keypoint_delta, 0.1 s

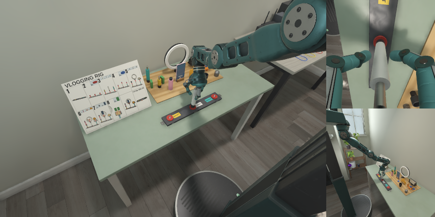R 187 716 730, 0 100 0, -10 0 100, 39, tips 0 -28 153, 24 14 152, -25 14 152. Base. Camera 846, 0 76 65, 100 0 0

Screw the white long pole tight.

R498500500530500503476501495t500499500i500500500m500500500
